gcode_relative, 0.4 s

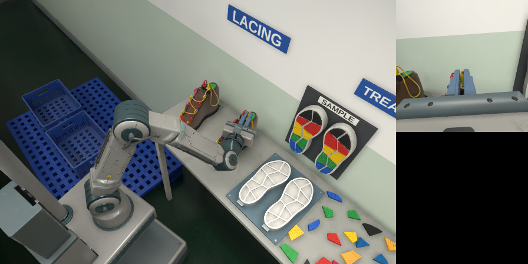R 589 -273 207, 99 17 1, 17 -99 2, 7. Camera -97 -545 1034, 49 36 -79, 59 -80 0

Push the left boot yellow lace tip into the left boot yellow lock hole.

G91 G1 X0.0 Y0.0 Z-9.1 A0.0 B0.0 C0.0 S0.0
